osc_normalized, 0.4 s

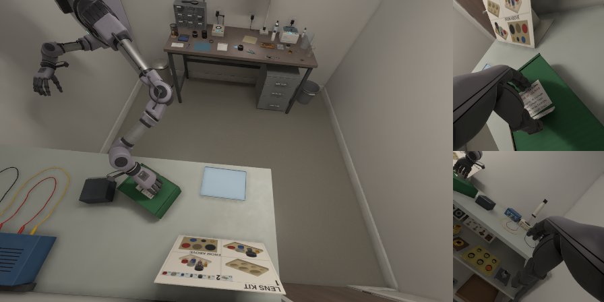R 393 -187 174, 32 39 -87, 55 67 50, 92, tips 15 -7 124, 25 100 126, 5 100 125, -16 100 122, -39 98 105. L 290 684 107, 5 -17 -98, 27 -94 18, 75, tips 14 -2 124, 25 -92 125, 5 -92 125, -15 -92 122, -37 -91 108. Base. Camera 233 1112 938, -40 -33 -86, -72 69 7

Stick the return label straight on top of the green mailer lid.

[0.000, 0.000, 0.000, 0.000, 0.000, 0.000, -0.91, 0.000, 0.000, 0.000, 0.000, 0.000, 0.000, 0.000, 0.000, 0.000, 0.000, 0.000, 0.000, 0.000, 0.000, 0.000, 0.008, -0.032, -0.008, 0.000, 0.000, 0.000, -0.53, 0.001, -0.004, 0.006, 0.000, 0.000, 0.000, 0.000, 0.000, 0.000, 0.000, 0.000, 0.000, 0.000, 0.000, 0.000, 0.000, 0.000, 0.000]
